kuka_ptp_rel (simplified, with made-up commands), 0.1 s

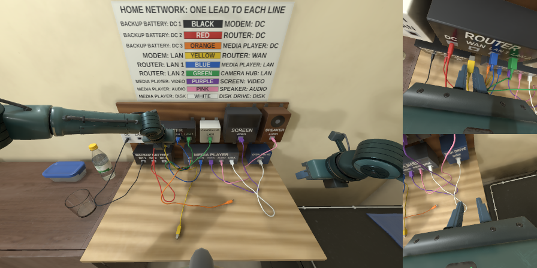R joints 109 86 -115 131 64 -64 50, 422 -342 217, 50 0 -86, 0 -100 0, 30. L joints 103 33 -117 95 65 -56 75, 602 158 204, 57 1 -82, 2 -100 0, 14. Torso joints 494. Base. Head 0 34. Camera 118 0 590, 83 0 -56, 0 -100 0

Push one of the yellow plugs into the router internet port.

L: PTP_REL {A1 -0.03, A2 -0.16, A3 0.14, A4 -0.62, A5 0.37, A6 0.09, A7 -0.57}
L: GRIP(0.0)
